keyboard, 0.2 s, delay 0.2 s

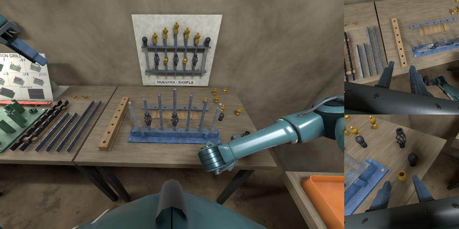R 220 493 295, 53 69 50, 70 -1 -72, 48. L -376 141 375, 19 90 39, 90 0 -44, 33. Base. Head 0 43. Camera 563, 0 69 73, 100 0 0

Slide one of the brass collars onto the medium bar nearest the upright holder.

R> d9 f11 w8 z3
